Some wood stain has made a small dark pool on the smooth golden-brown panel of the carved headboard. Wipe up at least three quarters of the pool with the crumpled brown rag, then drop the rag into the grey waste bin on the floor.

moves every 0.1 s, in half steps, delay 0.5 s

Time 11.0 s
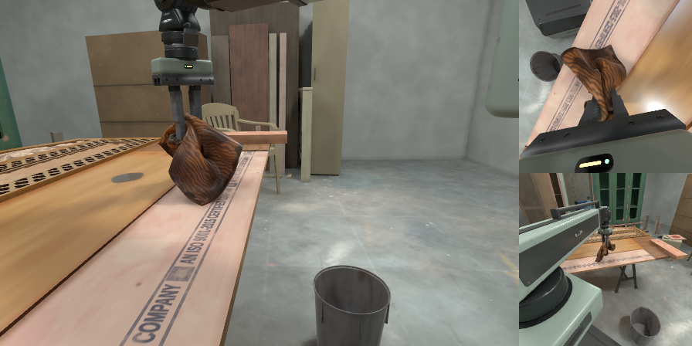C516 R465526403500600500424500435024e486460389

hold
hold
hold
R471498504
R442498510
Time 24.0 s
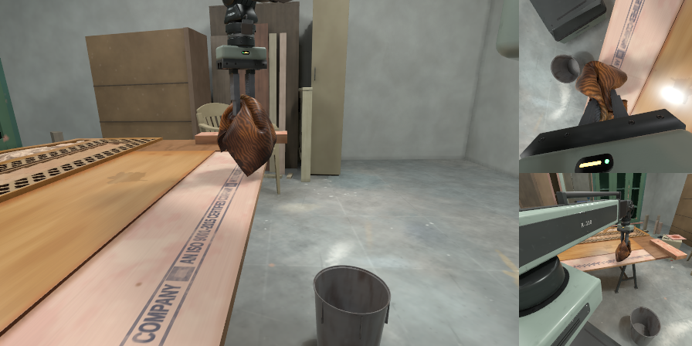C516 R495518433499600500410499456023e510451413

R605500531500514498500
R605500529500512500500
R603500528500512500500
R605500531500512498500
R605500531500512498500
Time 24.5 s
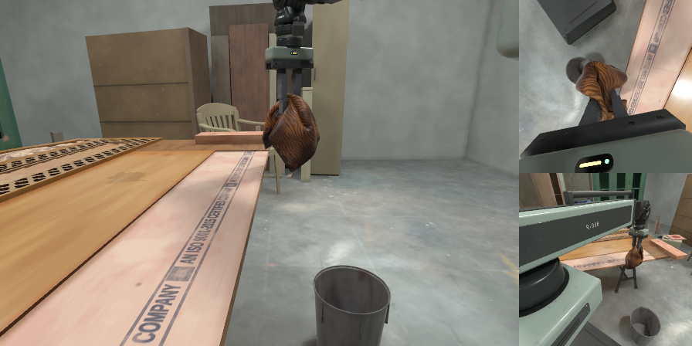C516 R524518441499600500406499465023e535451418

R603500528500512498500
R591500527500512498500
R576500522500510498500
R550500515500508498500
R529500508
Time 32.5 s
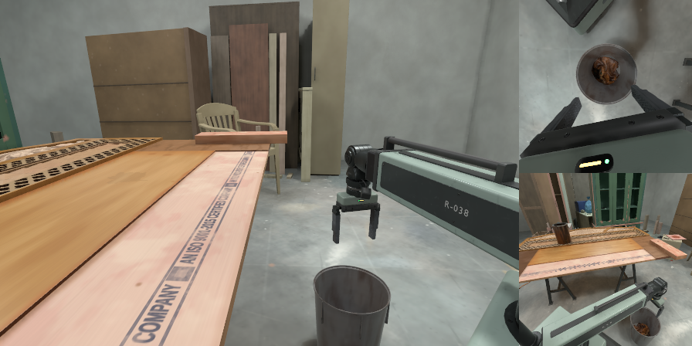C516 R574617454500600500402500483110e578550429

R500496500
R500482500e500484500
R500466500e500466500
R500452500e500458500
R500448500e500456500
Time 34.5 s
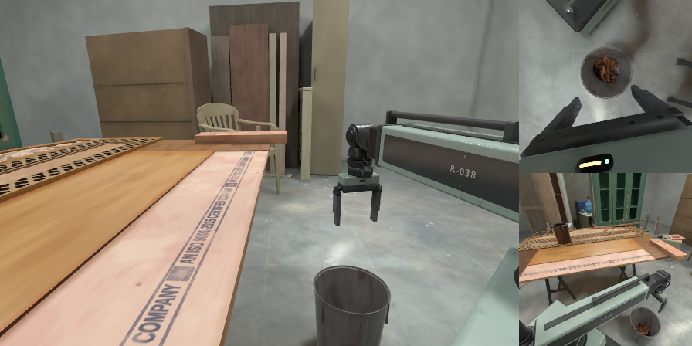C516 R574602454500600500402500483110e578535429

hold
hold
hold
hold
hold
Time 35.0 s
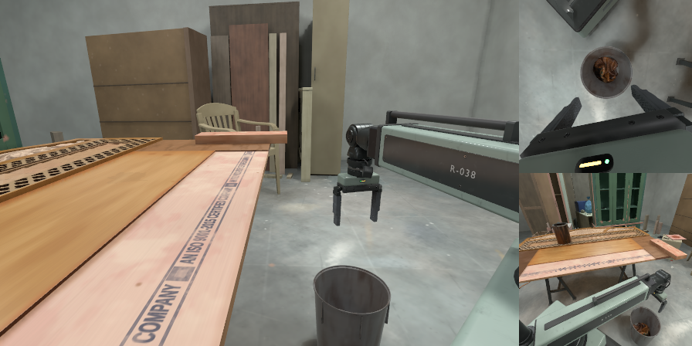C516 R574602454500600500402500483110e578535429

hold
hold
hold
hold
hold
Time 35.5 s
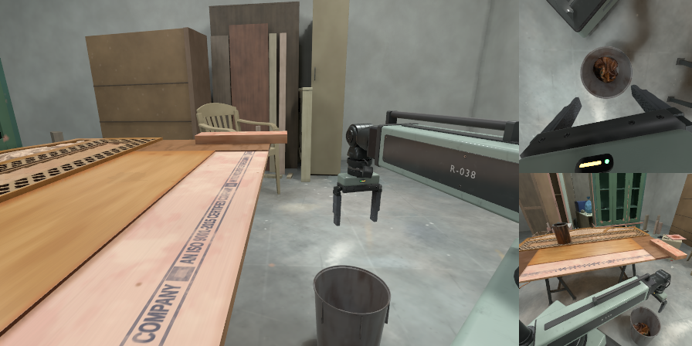C516 R574602454500600500402500483110e578535429

done
